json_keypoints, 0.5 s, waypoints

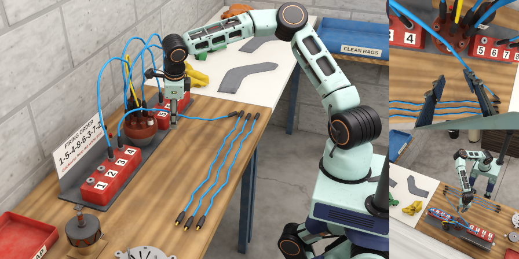R 598 -22 132, 14 -17 -98, 38 -90 21, 56. Base. Camera 52 1094 924, 32 -76 -56, -93 -38 -2
{"arm": {"points": [581.3, -2.3, 249.0, 583.8, 12.0, 124.0, 612.6, -56.3, 139.8]}, "base": [0.0, 0.0, 0.000]}

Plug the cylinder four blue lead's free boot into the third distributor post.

{"arm": {"points": [559.4, -106.4, 227.3, 504.1, -125.3, 114.5, 559.8, -186.3, 128.5]}}
